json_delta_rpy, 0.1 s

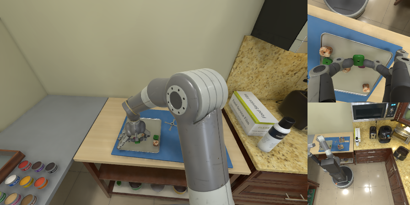R 503 238 73, 1 0 -100, -11 99 0, 25, tips 0 -26 158, 30 111 169, 0 22 160, -30 109 169. Base. Head -2 39. Camera 26 153 753, 78 -3 -63, -4 -100 0

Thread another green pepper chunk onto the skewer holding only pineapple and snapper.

{"arm": {"position": {"x": 1.4, "y": -21.8, "z": 5.6}, "rotation": {"roll": 0.1, "pitch": 0.1, "yaw": 1.4}, "grip": 0.07, "index": {"index_x": 0.0, "index_y": -1.3, "index_z": 0.3}, "middle": {"middle_x": 0.0, "middle_y": -1.3, "middle_z": 0.2}}}
